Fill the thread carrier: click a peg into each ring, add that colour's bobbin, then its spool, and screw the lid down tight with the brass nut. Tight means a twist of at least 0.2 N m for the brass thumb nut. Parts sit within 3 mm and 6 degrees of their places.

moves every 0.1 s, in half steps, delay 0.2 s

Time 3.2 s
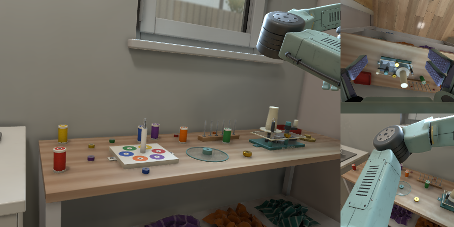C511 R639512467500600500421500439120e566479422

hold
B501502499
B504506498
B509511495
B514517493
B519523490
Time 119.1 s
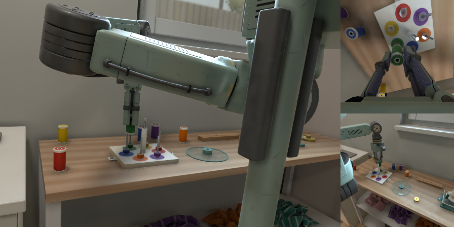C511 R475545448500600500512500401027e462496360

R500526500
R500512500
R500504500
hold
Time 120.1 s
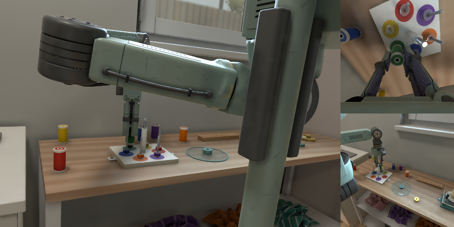C511 R475553448500600500512500401030e461500359

hold
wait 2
R500476500
R500448500
R505416504500498500500
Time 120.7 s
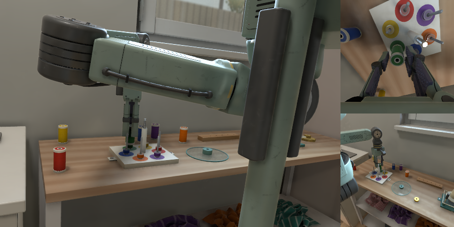C511 R475553448500600500512500401037e461500359

R514406512500494500500
R540424534500484500500
R564458557500472500505
R581492572498464499500
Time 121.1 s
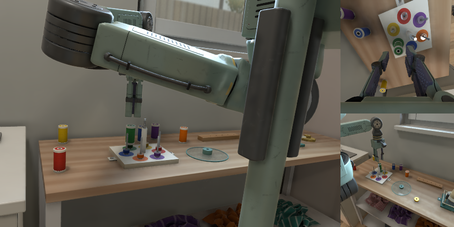C511 R477536450500600501515501401037e462493361

R582514573498460499500
R584528571500462500500
R585534573502462501500
R585538573502462501500
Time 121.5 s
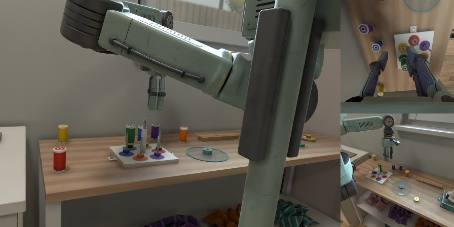C511 R493535464500600499539499408042e463485377

R581538569501462498500
R579538568501462498500
R570536563501466498500
R549534544503478500500
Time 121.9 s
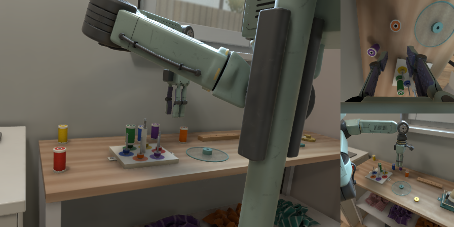C511 R510542478500600499562500422042e467483396

R526532522503488500500
R508520506
R502508501
R500502500500500500500
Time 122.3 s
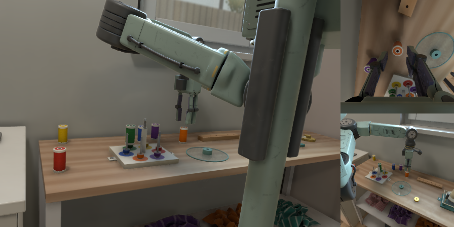C511 R518549486500600500573500431042e471483409

hold
R500502500
R499512502
R500524500
R500536500
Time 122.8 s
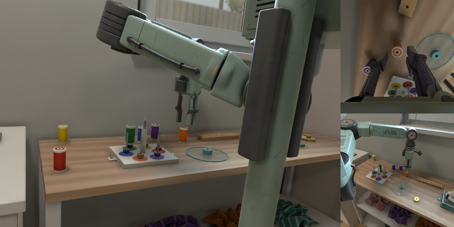C511 R519550486500600500573500432042e471484409

R500540500
R500536500
R500526500
R501514498
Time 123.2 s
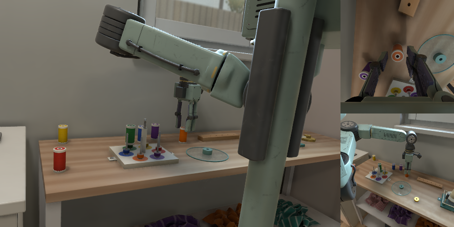C511 R518556486500600500573500432042e470487410

hold
hold
R497500500500500500480
hold
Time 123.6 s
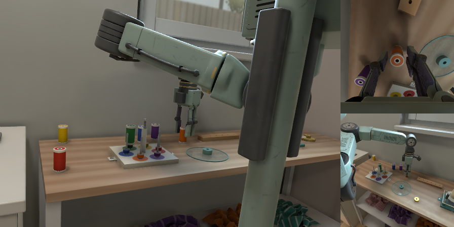C511 R519559486500600500573500432042e470489410

R500500500
hold
hold
hold
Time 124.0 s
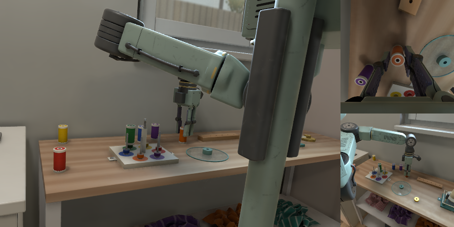C511 R518560486500600500573500432028e470489410

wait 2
R500488500
R498474496
R491460471
R481452442
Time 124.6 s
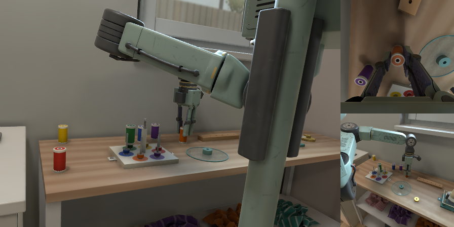C511 R519559486500600500573500431026e470488410

R475450418
R473452408
R473454406e481490402
R471452404e477520404
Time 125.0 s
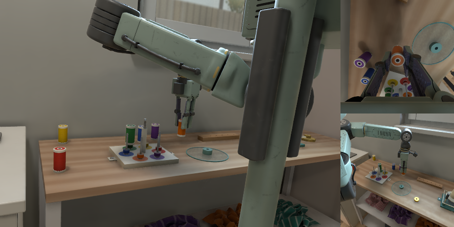C511 R515550476500600501573501432026e468483399

R471454407e481526408
R468456405
R462460407
R453466407e514494385
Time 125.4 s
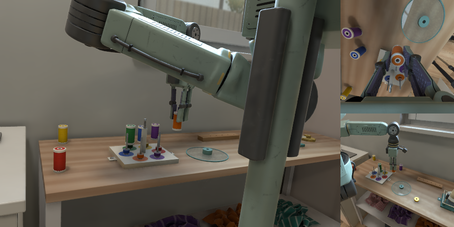C511 R510540457500600501573501432026e464485379

R441480415e517504385
R427494422
R422510441
R423520455
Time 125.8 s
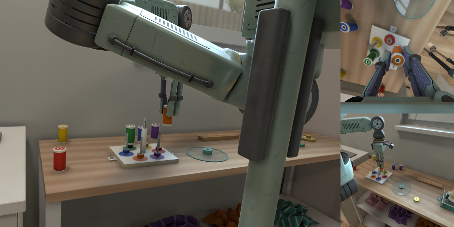C511 R500533438500600501573501432026e466485355

R447528476
R472530489
R491520498
R498508499
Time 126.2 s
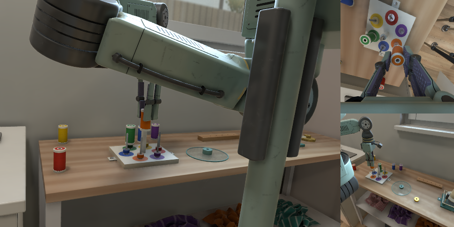C511 R486537429500600500573500432026e468492342

hold
hold
R500508503
R500516503
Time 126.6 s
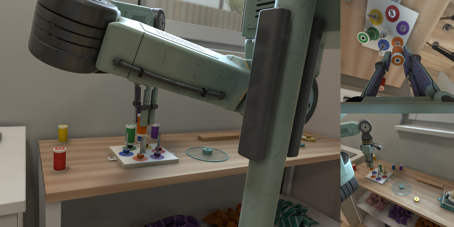C511 R485539428500600500573500432026e468494341

R502528501
R500536500
R500544500
R500546500
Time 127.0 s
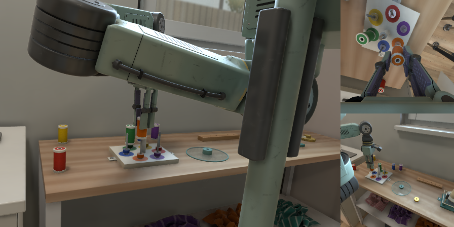C511 R485542429500600500573500432026e467495341

R500536500
R500526500
R501514498
hold
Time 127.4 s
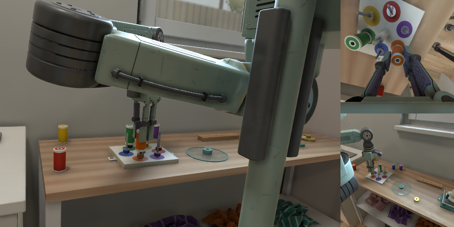C511 R485551429500600500573500432026e467499341

hold
hold
R500500500500500500510
hold
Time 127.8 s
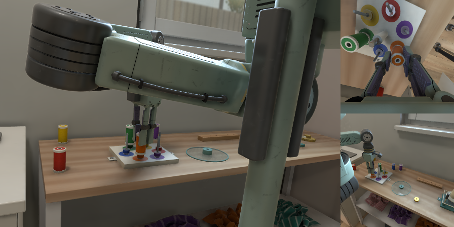C511 R485553428500600500573500432026e467500340

hold
hold
hold
hold
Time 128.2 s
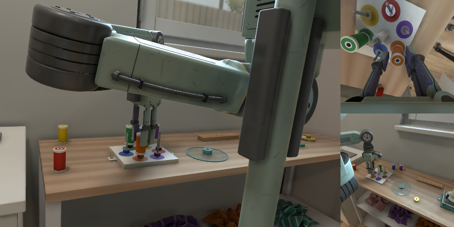C511 R485553428500600500573500431037e467500340

R500476500
R497452497
R487434478500498500500
R472436455500496500506e530466452
R447464439500492500500e539482430
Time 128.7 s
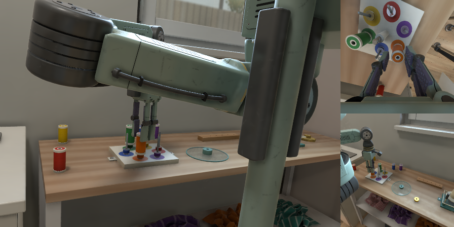C511 R485548428500600500573500432037e467498340

R422496434498490499500e537506429
R406518443498488499500e532504444
R397520454500490500500e529490459
R392518463499490502500e518490476
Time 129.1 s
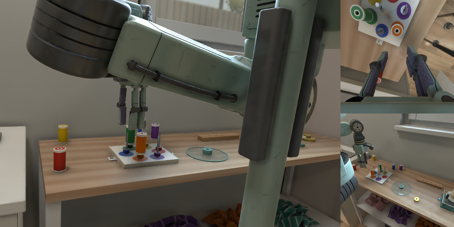C511 R475540417500600500576500435043e474495328

R393518469499490502500
R393518474499490502500
R405518476500490503500
R432524484
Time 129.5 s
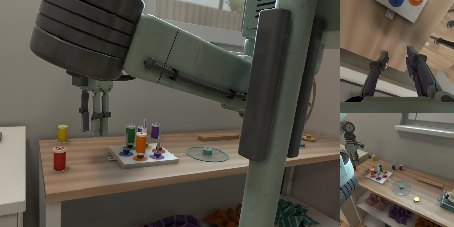C511 R454544409501600500581499441043e477495323

R462528492
R487520500
R497508500500498500500
hold
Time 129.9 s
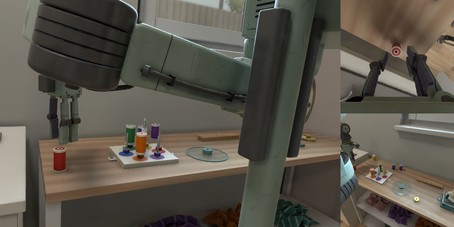C511 R439549405500600500583500445043e476498323

hold
R502512501
R502524501
R502536501
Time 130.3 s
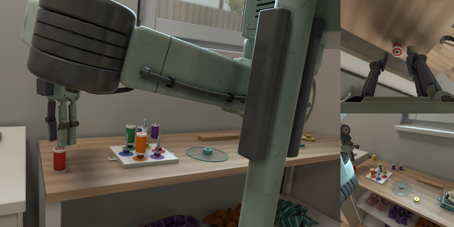C511 R439550405500600500584500445043e476498324

R499538502
R500536500
R500528500
hold
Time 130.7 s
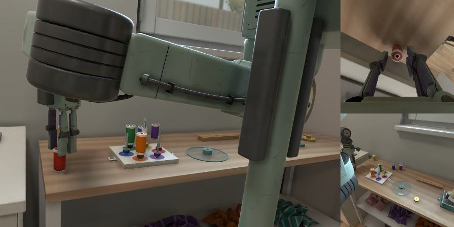C511 R439556406500600500584500445043e476501323

hold
R500500500
R500500500500500500480
hold
hold
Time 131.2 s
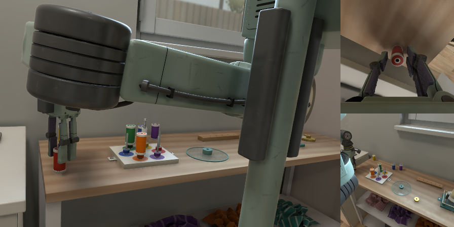C511 R439559406500600500584500445043e476503323

hold
hold
hold
hold
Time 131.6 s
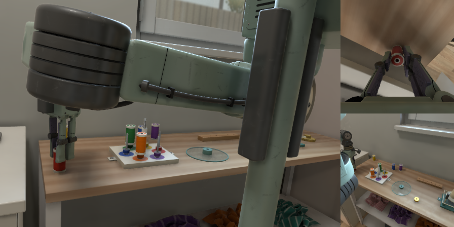C511 R439559406500600500584500445027e476503323

hold
R500488500
R504474501
R525456511
R553444521
R578444532
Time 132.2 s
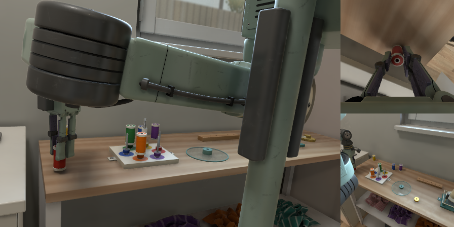C511 R439557406500600500584500445027e476502323

R591448538
R597454541
R598456542
R600456543
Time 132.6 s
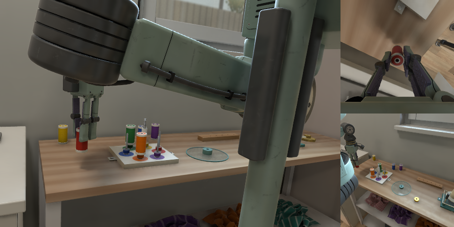C511 R453546411500600500584500445027e476495324

R601456545
R597462549
R592470558
R586482571
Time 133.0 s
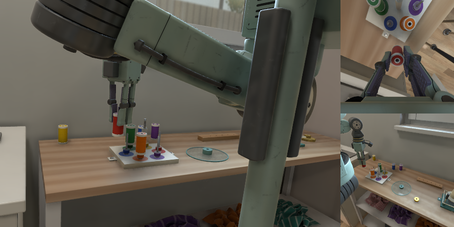C511 R473537420499600500584501445027e475487330

R577494582
R561510589e463502611
R545522586e464520606
R528530563e476520577
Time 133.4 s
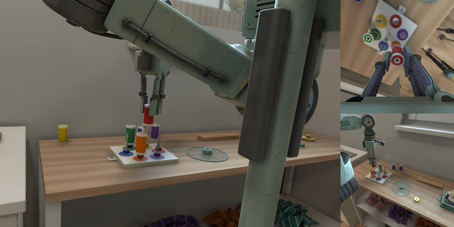C511 R491533434500600500584500445027e470479346

R513530534e490510539
R504520511
hold
hold
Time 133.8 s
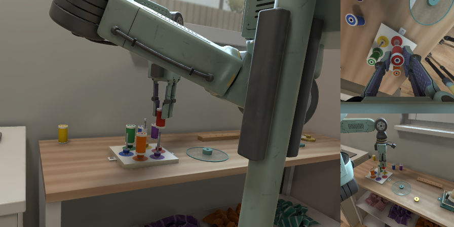C511 R498538447500600500584499445027e465482362

hold
R497508500
R497518500
R500528500
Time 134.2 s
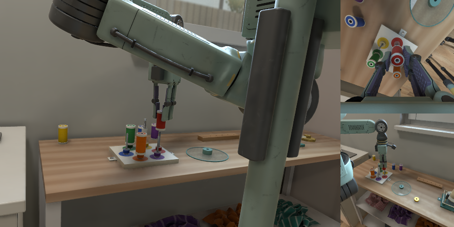C511 R498539447500600500584500445027e465482363

R500536500
R500544500
R500546500
R500538500
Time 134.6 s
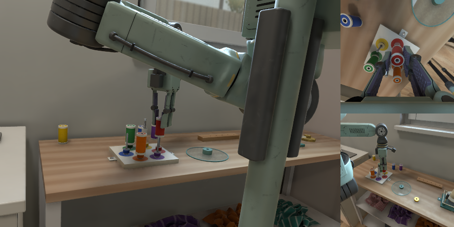C511 R497545447500600500584500445027e464485363

R500526500
R500512500
hold
hold
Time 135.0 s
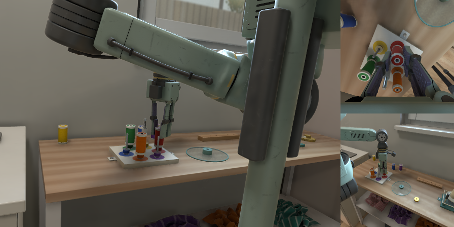C511 R497552447500600500584500445027e463488363

R500500500499500502510
hold
hold
hold
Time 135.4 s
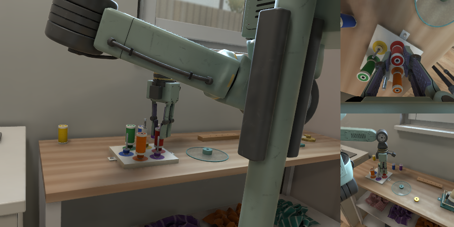C511 R497552447500600500584500445028e463488363

hold
hold
R500476500
R500450500
R495420509503498500500
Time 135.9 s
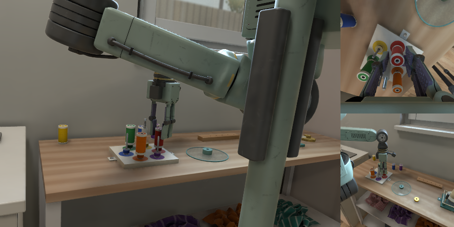C511 R497552447500600500584500445037e463488364

R489410522504492498500
R473436553507480498500
R460476581511470496506
R452516596514464496500
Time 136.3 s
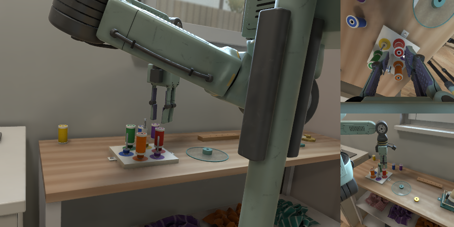C511 R496538449500600502585501447036e465482363

R449538596515462495500
R455552590515462495500
R461556577512466495500
R473552553511476496500
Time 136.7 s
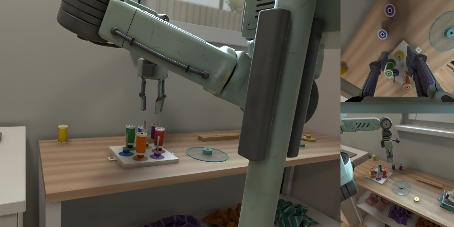C511 R487538467502599510595501469042e464483373

R485542527507488498500
R494524508
hold
hold
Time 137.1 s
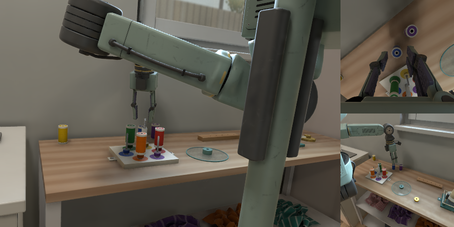C511 R482548478503599517599499485042e462488379

hold
R500512500
R502526501
R502538501
